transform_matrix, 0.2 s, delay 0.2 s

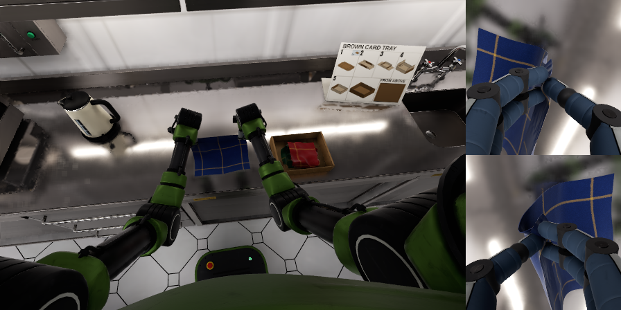R 636 -130 121, 0 5 -100, -100 10 1, 0, tips 0 -9 145, 12 4 146, -12 4 146. L 634 95 130, -1 5 -100, 99 17 0, 0, tips 0 8 145, 12 -4 146, -12 -4 147. Base. Camera 100 -10 928, 48 -7 -88, -15 -99 0
right matrix: -0.098 -0.995 -0.002 0.636 -0.994 0.098 0.047 -0.130 -0.047 0.007 -0.999 0.121; gripper: 0.000; thumb: 0.000 -0.009 0.145; index: 0.012 0.004 0.146; middle: -0.012 0.004 0.146
left matrix: -0.169 0.985 -0.014 0.634 0.984 0.170 0.052 0.095 0.053 -0.005 -0.999 0.130; gripper: 0.000; thumb: 0.000 0.008 0.145; index: 0.012 -0.004 0.146; middle: -0.012 -0.004 0.147
base: 0.000 0.000 0.000

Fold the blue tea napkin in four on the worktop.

right matrix: -0.095 -0.995 0.005 0.663 -0.995 0.095 0.037 -0.130 -0.037 -0.002 -0.999 0.104; thumb: 0.000 0.002 0.141; index: 0.012 -0.004 0.143; middle: -0.012 -0.004 0.143
left matrix: -0.171 0.985 -0.015 0.659 0.984 0.172 0.043 0.095 0.045 -0.007 -0.999 0.113; thumb: 0.000 -0.002 0.141; index: 0.012 0.003 0.143; middle: -0.012 0.005 0.143
